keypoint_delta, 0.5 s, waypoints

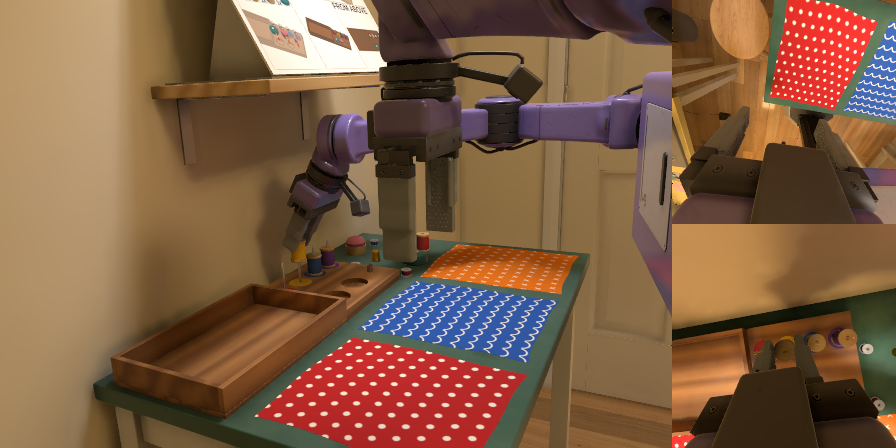R -85 272 980, -44 86 25, 49 0 87, 29. L 73 141 514, 0 100 0, 49 0 87, 94. Base. Camera 373, -1 24 97, 100 5 0

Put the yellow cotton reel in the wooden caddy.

R501530500501500504497500496 L500500500 B500500500
